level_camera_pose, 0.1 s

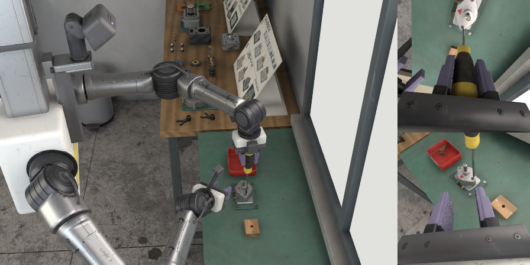R 28 1123 1120, 49 43 76, 84 -1 -54, 36. L 117 1070 1207, 0 100 0, 98 0 21, 29. Base. Camera 1280, -2 62 78, 100 4 0
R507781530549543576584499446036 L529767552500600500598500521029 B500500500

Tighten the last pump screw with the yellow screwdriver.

L530767552500600500580500560000
